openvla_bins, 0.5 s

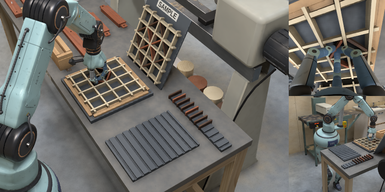R -200 -70 1554, 0 72 69, 22 -68 70, 0, tips 0 -12 146, 5 4 145, -5 4 145. Base. Camera 1092, -1 -70 -71

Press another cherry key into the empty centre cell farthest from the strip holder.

128 128 128 128 128 128 20 128 103 142 157 145 150 100 145 150 128 128 128
